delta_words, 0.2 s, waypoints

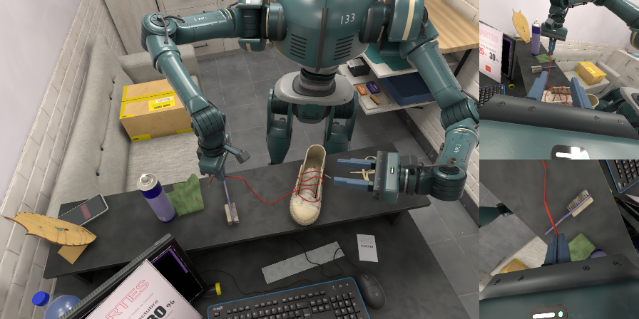R -114 676 475, 0 100 0, -29 0 -96, 1. L 186 594 409, -92 20 33, 34 0 94, 44. Base. Camera 785, -7 79 61, 100 9 0

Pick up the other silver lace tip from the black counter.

R right 16 up 6 away 4 cw 15 close 1 L right 0
